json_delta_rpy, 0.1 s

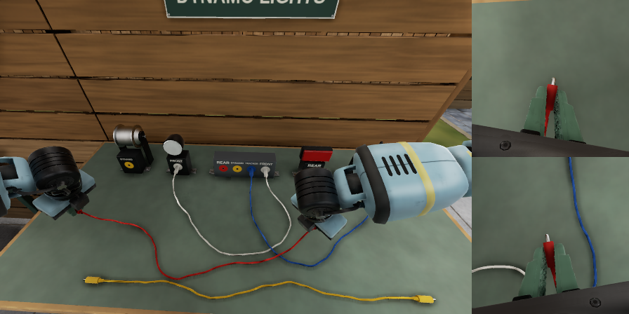R 453 -194 69, 26 -32 -91, -79 -61 -1, 12. L 460 468 71, 15 40 -91, 94 -33 1, 11. Base. Camera 161 5 540, 76 4 -65, 6 -100 0

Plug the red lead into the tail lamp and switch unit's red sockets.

{"right": {"position": {"x": 11.1, "y": -6.1, "z": 2.3}, "rotation": {"roll": 0.0, "pitch": -0.2, "yaw": 4.1}, "grip": 0.00}, "left": {"position": {"x": 11.1, "y": -24.6, "z": 2.2}, "rotation": {"roll": 0.0, "pitch": 0.0, "yaw": -5.5}, "grip": 0.00}}
